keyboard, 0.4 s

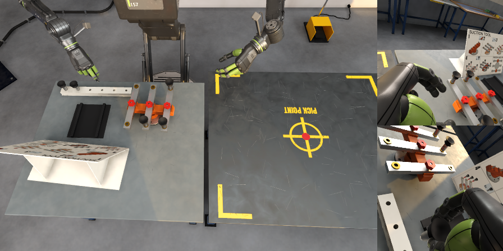R -466 799 684, 0 100 -1, 60 -1 -80, 21, tips 15 28 124, 25 63 125, 6 64 125, -10 41 57, -22 41 52. L 110 671 604, -80 57 17, 21 0 98, 44, tips 15 -17 124, 24 -76 125, 7 -76 125, -10 -40 66, -21 -39 60. Base. Camera 965, -2 89 45, 100 3 0

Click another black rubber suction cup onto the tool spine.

R> d91 r4 s17 k1 q6 x15 ring -1 1 -1 little -1 1 -1 L> f1 s1 x1
